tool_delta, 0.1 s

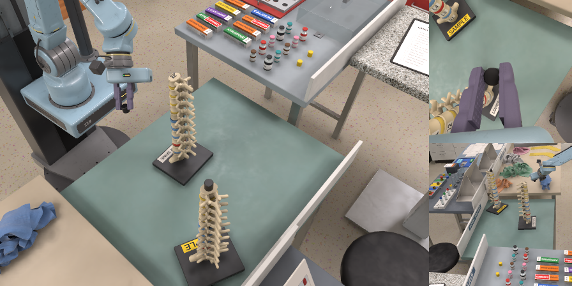R -214 663 645, 5 71 -70, -99 10 3, 17. Base. Camera 967, 2 78 62, 100 -2 0

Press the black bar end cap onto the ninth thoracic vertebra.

R506463462510498486483 B500500500
